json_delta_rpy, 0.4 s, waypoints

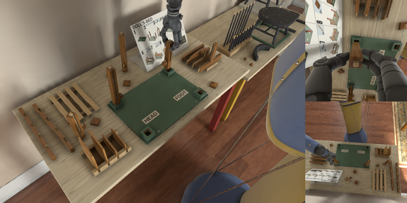R 644 -445 979, 0 0 -100, -94 33 0, 26, tips 0 -26 176, 15 23 178, -15 23 178. Base. Camera 317 528 1694, 26 -59 -77, -91 -42 2

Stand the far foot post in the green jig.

{"arm": {"position": {"x": -4.2, "y": -5.8, "z": -11.6}, "rotation": {"roll": -0.5, "pitch": 0.3, "yaw": -2.7}, "grip": 0.07, "thumb": {"thumb_x": 0.0, "thumb_y": 20.7, "thumb_z": -8.2}, "index": {"index_x": 0.0, "index_y": -16.4, "index_z": -5.8}, "middle": {"middle_x": 0.0, "middle_y": -16.3, "middle_z": -5.8}}, "base": {"forward": 0.0, "left": -0.1, "turn_left": 0.0}}
